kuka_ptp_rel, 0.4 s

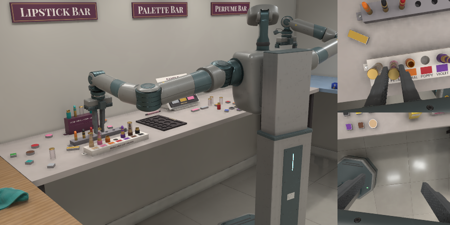R joints 161 80 -131 120 -65 110 -139, 381 -475 308, 0 0 -100, 0 -100 0, 128. L joints 108 109 -99 94 -95 91 0, 312 780 100, 11 3 -99, 26 -97 0, 24. Torso joints 687. Base. Camera -1314 1193 622, 87 -42 -26, -45 -89 -3

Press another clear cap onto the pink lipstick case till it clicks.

R: PTP_REL {A1 0.02, A2 -0.09, A3 0.03, A4 -0.11, A5 0.08, A6 0.03, A7 -0.03}
L: PTP_REL {A1 -0.87, A2 -3.72, A3 -1.55, A4 -3.89, A5 0.73, A6 3.24, A7 -0.07}
L: GRIP(0.0)
SET_torso({t1 -0.9})
